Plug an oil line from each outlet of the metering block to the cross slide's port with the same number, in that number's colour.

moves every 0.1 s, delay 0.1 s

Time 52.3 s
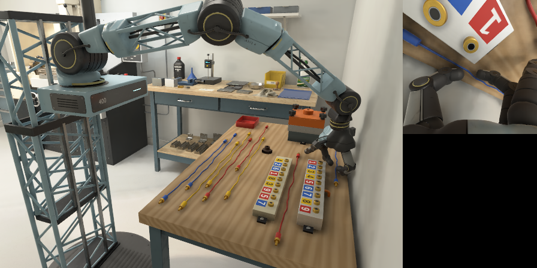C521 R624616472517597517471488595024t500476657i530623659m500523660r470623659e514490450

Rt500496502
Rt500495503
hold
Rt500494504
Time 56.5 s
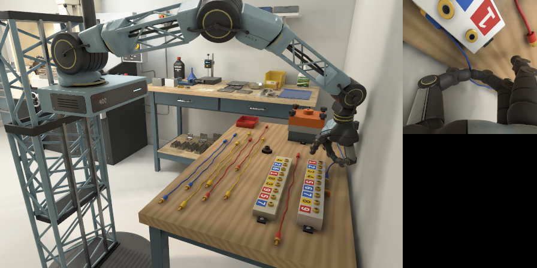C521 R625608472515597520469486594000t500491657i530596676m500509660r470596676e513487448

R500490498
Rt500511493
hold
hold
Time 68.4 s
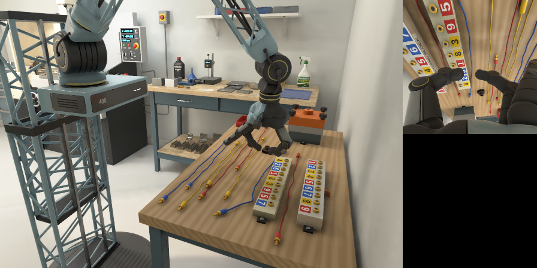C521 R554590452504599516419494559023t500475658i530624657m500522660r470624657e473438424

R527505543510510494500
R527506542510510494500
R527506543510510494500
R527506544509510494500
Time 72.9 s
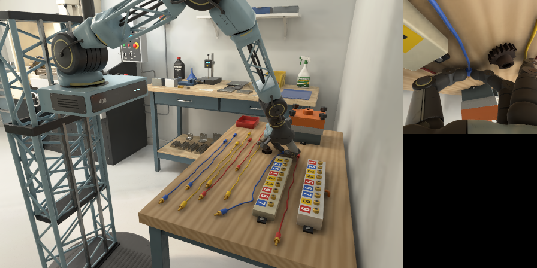C521 R587616507535585540444485581006t500483657i530616664m500511660r470618662e502469437

Ri500493505r500492506
Ri500492505m500472480r500492505
Rt500518490i500492505r500492505
R500501500i500492505m500471479r500492505
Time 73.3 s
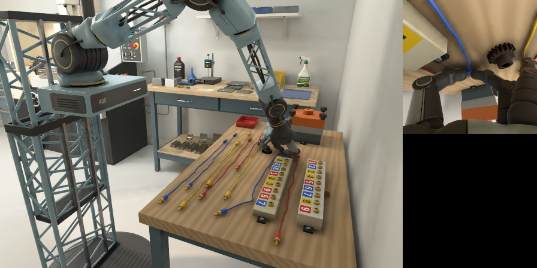C521 R587616507535585541444484581005t500483657i530613666m500511661r470609669e502469437

R500498500i500492505r500492505
R500494500t500518489i500492505r500492504
R500491500t500519488i500492505m500470478
R500487500t500518490i500492505m500472480r500496502
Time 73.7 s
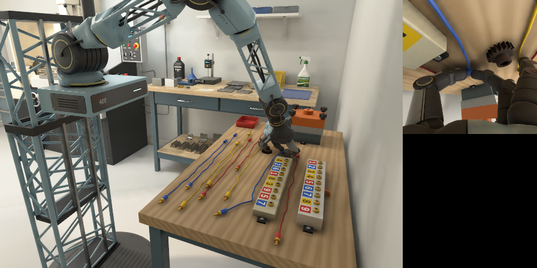C521 R587615507535585541444484581005t500483658i530608670m500511661r470601674e501468436

R500484500t500514492i500492505m500476484r500494502
R500483500t500511494i500492504m500481488r500493503
R499483500t500509495i500496502m500484490r500495502
R500486500i500499500r500499500e496487505
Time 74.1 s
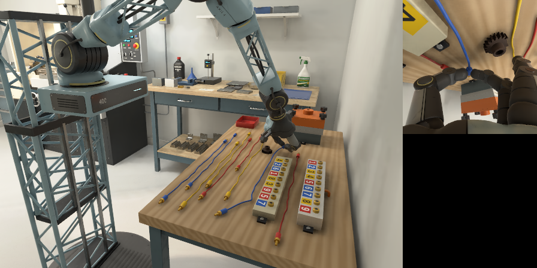C521 R587608507535585540444484581005t500483659i530597676m500511662r470592677e498462437

Ri500500499r500501499e499493505
hold
Ri500498500r500502499
hold
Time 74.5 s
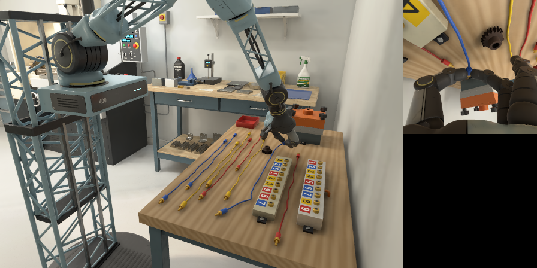C521 R587605507535585540444484581005t500483659i530596676m500511662r470592677e498460438

R500495500499502501500
R500489499498506503500
R500483499497510504500t500510494m500482489r500501500
R500480498496513506500
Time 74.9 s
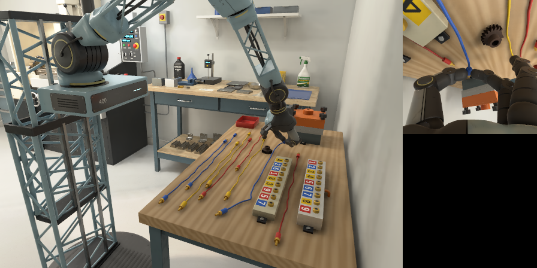C521 R587602506535586537449484585005t500483659i530594676m500511662r470593676e497453445

R501480497495515507500t500512493m500480487
R502481496495516508500t500514491m500477484
R502482496496516508500t500516490m500475482
R503483495497516508500t500517489m500472480
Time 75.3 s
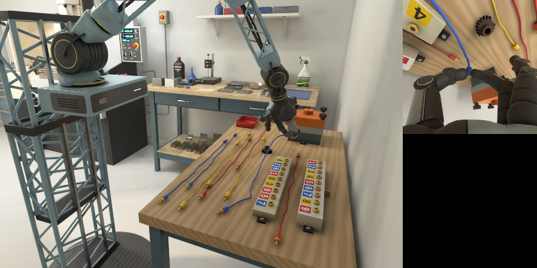C521 R587595505533591526468485594005t500483659i530595676m500511662r470594676e495443461

R503484495497517508500t500519488m500470478
R502485495497517509500m500470477
R502485495498516509500
R502486494499516509500
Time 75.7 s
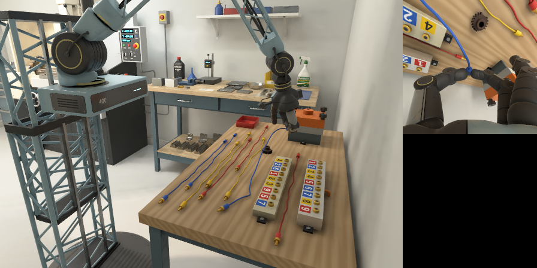C521 R588588503527595515494486599005t500484659i530595676m500511662r470594676e493436477

R503487494499516508500
R503488495499516508500
R503488495500516509500
R503489494501516509500
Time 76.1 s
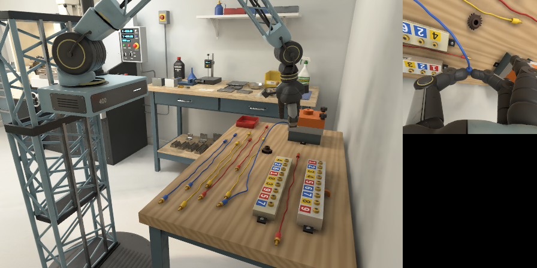C521 R589582500518598509520488597005t500484659i530595676m500511662r470594676e493435486

R503490493502516508500
R502490493503516508500
R502490493503516508500
R503491492503516508500t500517488i500499501m500472479
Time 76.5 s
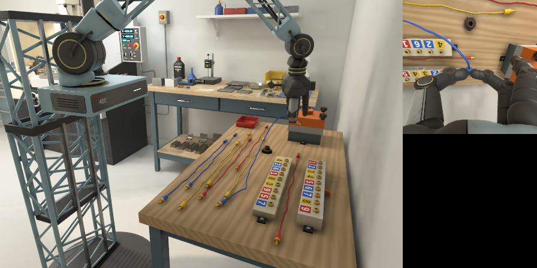C521 R590577497506599509547489588005t500484659i530595676m500511662r470594676e495437488

R503491492504516507500t500518488m500471478
R503491491505516507500t500516490m500473481r500499500
R502491491505516507500t500518488m500471478
R503492491505516506500t500517488m500472479
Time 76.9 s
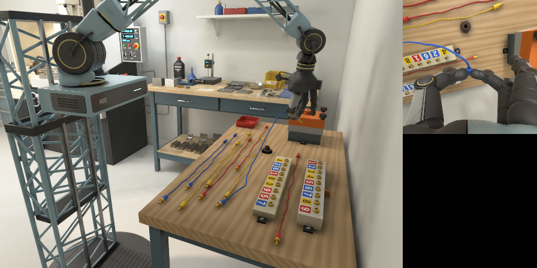C521 R591573494498599515568490573005t500484659i530594677m500511662r470594676e497439486

R503493491506517506500t500514490i500499500m500476483r500499501
R502494490507517506500t500512493i500497501m500480487r500498501
R503494490507516505500t500511493i500499500m500481488r500499501
R503494490507516504500t500513492i500501500m500478486
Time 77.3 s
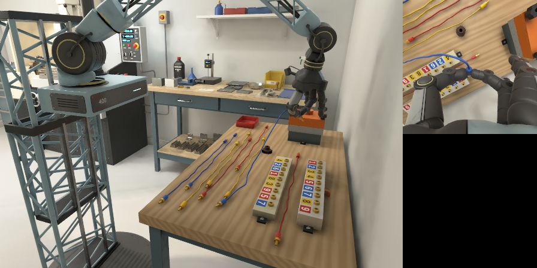C521 R592570490495597523583491555005t500484659i530592677m500511662r470593677e498441482

R503495490507516504500t500510494i500501500m500483490
R502495488507516504500m500484490r500501500
R502497488508516503500r500501499
R502497488508516503500i500501499r500501499
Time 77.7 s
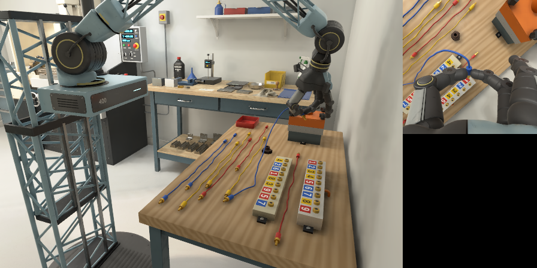C521 R593567485496594535595493530005t500483659i530593677m500511662r470593677e498442474

R502498488508516502500
R502498488508517502500
R502499488508517501500
R502499487508516500500
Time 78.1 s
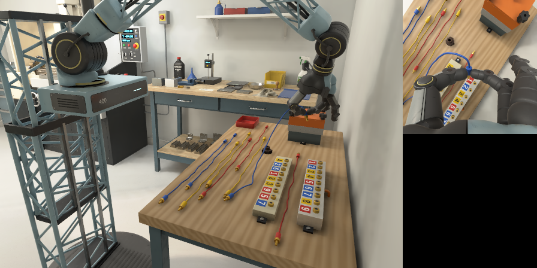C521 R594567481502589545600494507005t500483659i530594676m500511662r470594676e497442468

R502500487509516500500
R502501487509516499500
R501502488508516499500t500511493m500483489r500501500e493497485
R501502488508517499500t500510494m500484490e492496486
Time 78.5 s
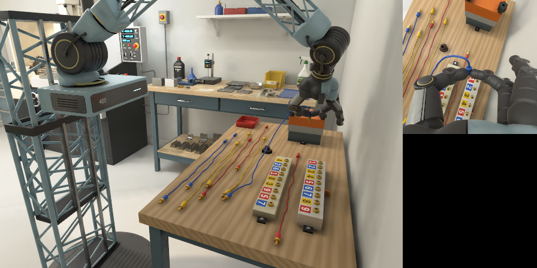C521 R596567475516582555598495479005t500483659i530594676m500511662r470594676e494441459

R502503488508517498500
R502504487508516497500t500511493m500483489
R501504488508516497500t500510494m500484490
R501505489507516496500
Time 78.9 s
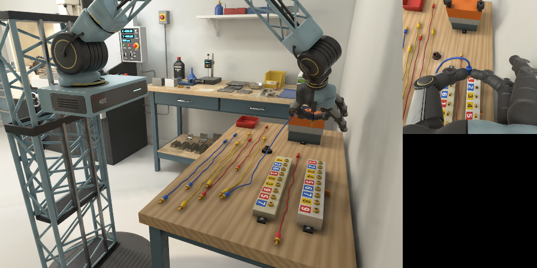C521 R597568470532575558589496455005t500483659i530594676m500511662r470595676e490440451

R501506489507517496500t500511493m500481488
R501507488507517496500m500483489
R501508488507516495500t500512492m500480487
R502509488506516494500t500511493i500499501m500483489r500499500
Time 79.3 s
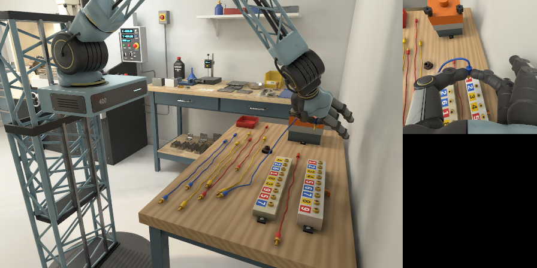C521 R598570466548567556577497436005t500483659i530594676m500511662r470595676e486440443

R502511488506516494500t500512492i500500501m500480487e491508473
R501512489506516494500t500514491m500478485e490512469
R501513491505516494500t500516489m500475482r500501500e491515467
R500513491504514495500t500514491i500499500m500478485r500500501e495514476
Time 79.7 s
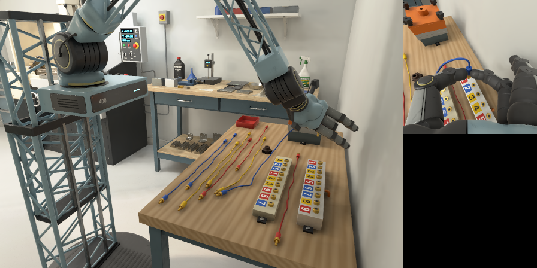C521 R600575460568557546557498418005t500483659i530594677m500511662r470594676e481445427

R501513492504513495500t500517489i500500499m500474482r500501500e502512490
R502514495503512495500t500514491i500499500m500478485r500498501e509511500
R501516495502512495500t500513491m500479486e512510506
R500516495502509496500t500515490m500476484r500499500e512511506
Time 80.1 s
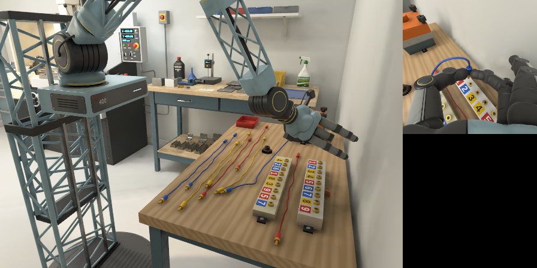C521 R601581457580549535541499409005t500483659i530593677m500511662r470594677e484450426

R500514496501505498500t500517489i500501500m500474482r500500499e510510504
R501507498500502499500t500514491i500499500m500478485r500499500e506505502
Rt500511493i500497501m500483489r500498501
Rt500510493i500498500m500484490r500499501
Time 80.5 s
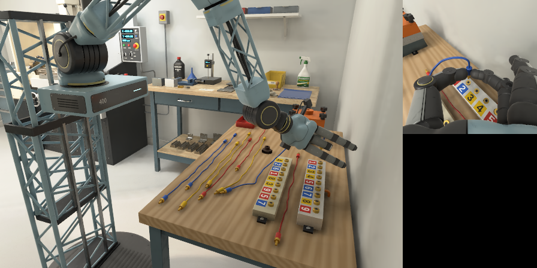C521 R601586455583546530534499406005t500483659i530594677m500511662r470593677e487453426

R500500501i500501500r500501500
Rt500510494i500502499
hold
R500500500
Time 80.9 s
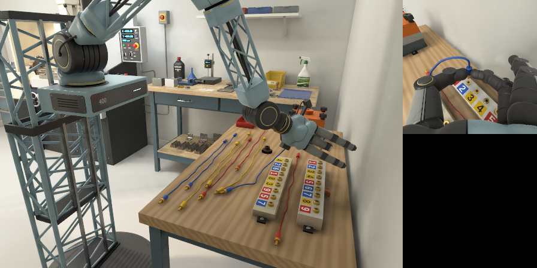C521 R601586455583546530534499406005t500483659i530593677m500511662r470593677e487453427

R501504502501500498500
R502509504503500495500
R502513504504500492500
R501514503504500490500t500511493i500501500m500483489r500502499
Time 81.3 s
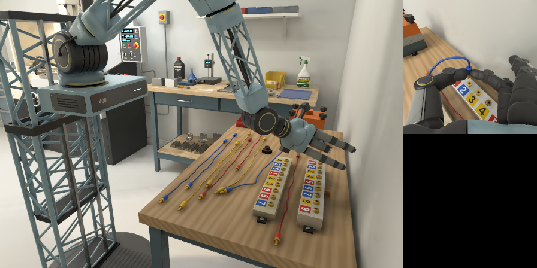C521 R601589457586540531534500406005t500483659i530593677m500511662r470593677e489459425

R500512502503500492500t500512492m500480487
R500509502502500495500t500514491m500478485
R500505501r500499500
Rt500511493i500497501m500483489r500497501
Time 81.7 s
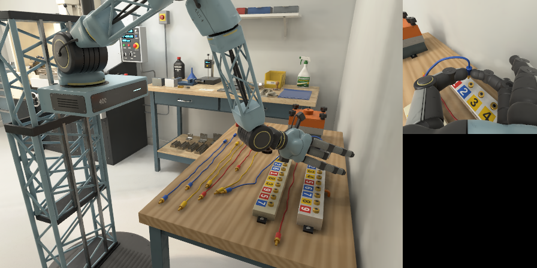C521 R602593457589532533534500406005t500483659i530594676m500511662r470594676e492467422

Rt500510494i500498501m500484491r500498501
R500500500i500499500r500501500
Ri500501500
hold
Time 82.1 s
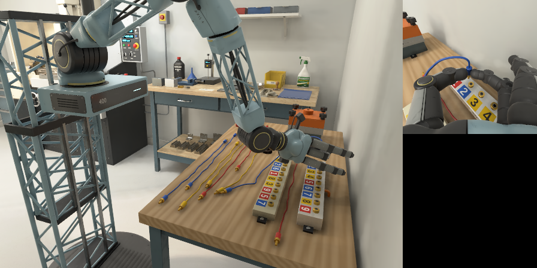C521 R602593457589532533534500406005t500483659i530594677m500511662r470594677e492467422

hold
R499503497
R498507494
R498508494
R499507495
R500505498
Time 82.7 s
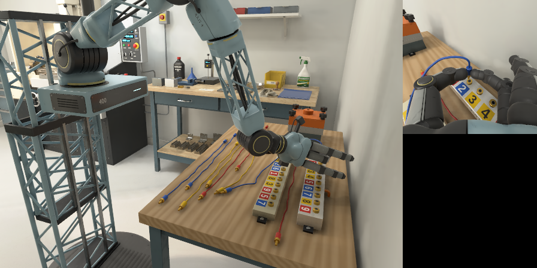C521 R601596455589532533534500406005t500483659i530594677m500511662r470594677e492469420

hold
hold
hold
R499501499
R499503498
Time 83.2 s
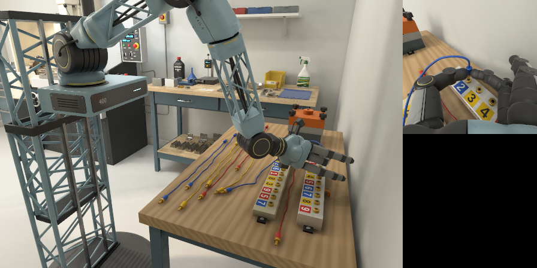C521 R601597455589532533534500406005t500483659i530594677m500511662r470594677e492470420

hold
hold
hold
R500502500499500501500
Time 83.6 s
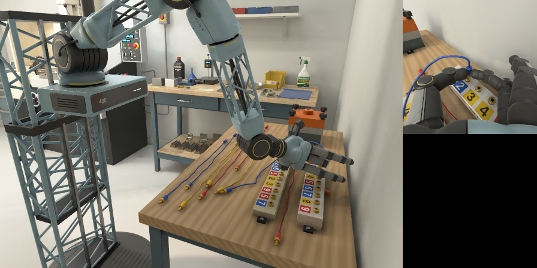C521 R601597455589532532534500406005t500483659i530594677m500511662r470594677e492471420

R500504500499500502500
R501505501
R502505501500500501500
R502505500
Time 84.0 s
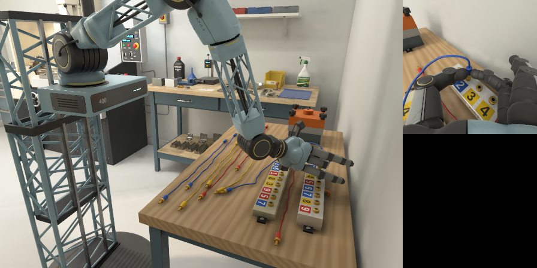C521 R601599455588534532534500406005t500483659i530594677m500511662r470594677e493471420

R500505500t500511493i500501499m500483490
Rt500512492m500480487
Rt500514491m500478485
Rt500516489m500475482
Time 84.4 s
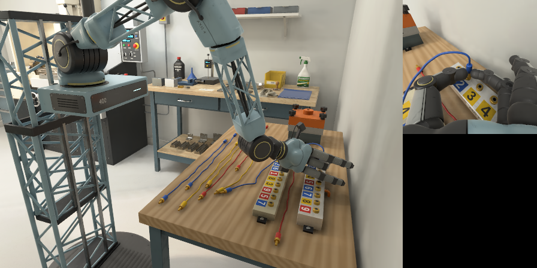C521 R602601455588534532534500406005t500484659i530594676m500511662r470594677e494472420

Rt500513492i500498501m500480487r500498500
Rt500510493i500497501m500484490r500498501
R500495500t500510494i500498501r500499500
R500491501i500501500r500501500
R500487502
R499487504e495490501
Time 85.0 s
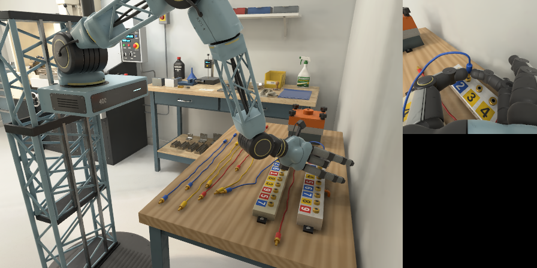C521 R602597455588534532534500406005t500484659i530594677m500511662r470593677e493469421

R500490504e496492501
R500492503e498494502
R500495503e499496501
hold
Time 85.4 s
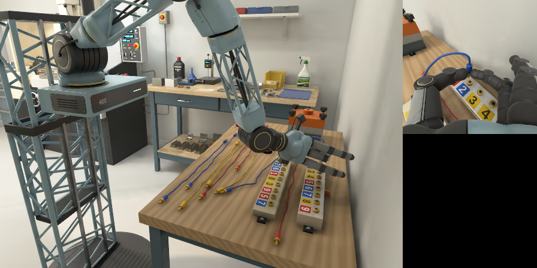C521 R601594457588534532534500406005t500484659i530594677m500511662r470594677e492466422

hold
hold
R501505498499500501500
R501509497499500502500
R501509498499500502500
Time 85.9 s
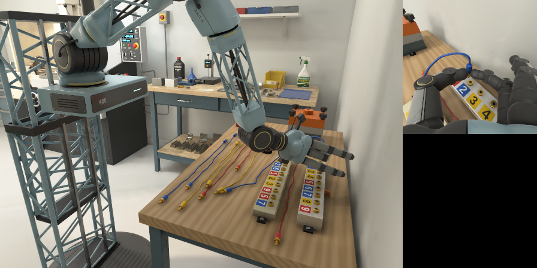C521 R602595456588535532534499406005t500484659i530594677m500511662r470594677e492467422

R501507499499500501500
R500504499
hold
R500500500
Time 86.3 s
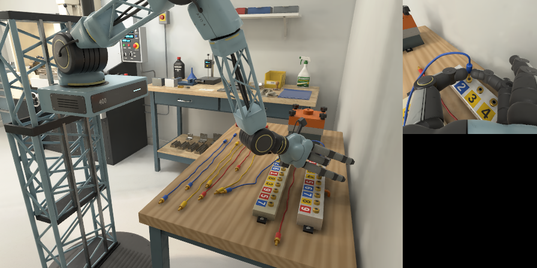C521 R602598456587537532534499406005t500484659i530594677m500511662r470594677e493468422

hold
hold
hold
R500502499499500501500
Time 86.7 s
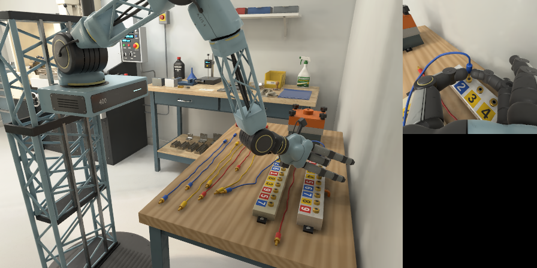C521 R602598456587537532534499406005t500484659i530594677m500511662r470594677e493468422

R500505499
R501506500
R502506500
R502505500
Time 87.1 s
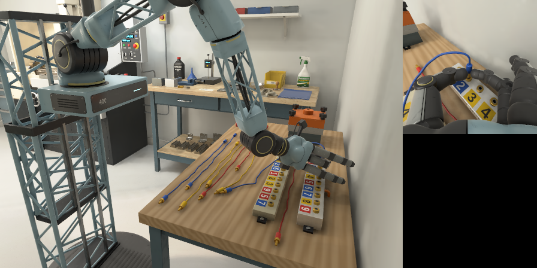C521 R602600456587538531534499406005t500484659i530594677m500511662r470594677e494470423

R500505500
Rt500510493m500483489r500501499
Rt500509494m500484490
Rt500511493m500481488
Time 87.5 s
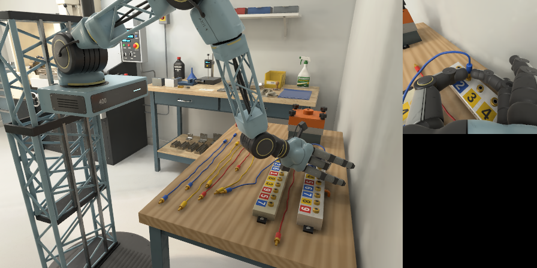C521 R603601456587538531534499406005t500484659i530594677m500511662r470594676e494471423

Rt500513492m500479486
Rt500516490m500475482
R500503500t500517489m500472480
R500505500t500519487m500470477
hold
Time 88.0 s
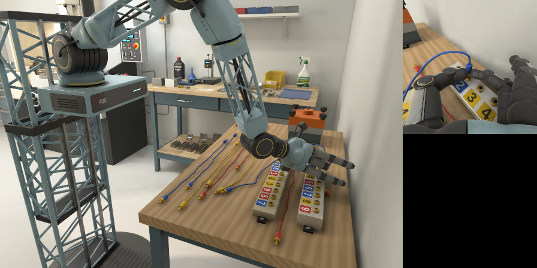C521 R603602456587537531534498406005t500484659i530594677m500511662r470595676e494471422

R500504500500500501500
hold
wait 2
R500502500t500510494m500483490
R500500500t500501500m500499500
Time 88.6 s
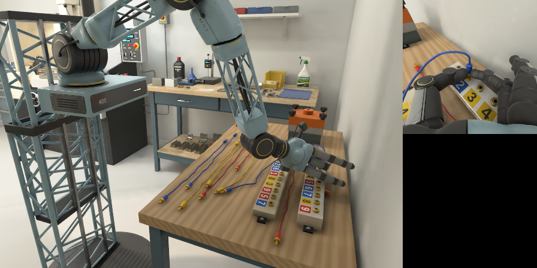C521 R603602455587538531534499406005t500484659i530594677m500511662r470595676e494471423

Rt500499500m500501500
R500498501
R501490501500503500500t500498500m500502500
R503481501500505500500t500498500m500502500
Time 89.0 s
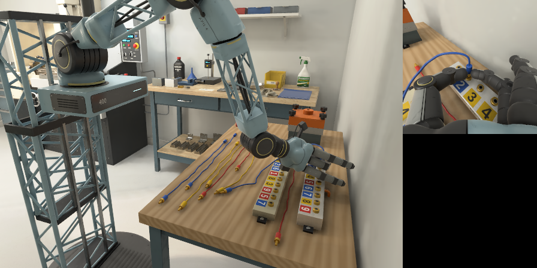C521 R603600456587538530533499406007t500483659i530594677m500512662r470595676e494469424

R503481501500504500500t500495500i500502499m500505500r500502499
R503486501t500493500i500516491m500509499r500515492e496489503
R502493500t500495499i500523487m500507498r500520489e497495499
R501497500t500498499i500523485r500517490
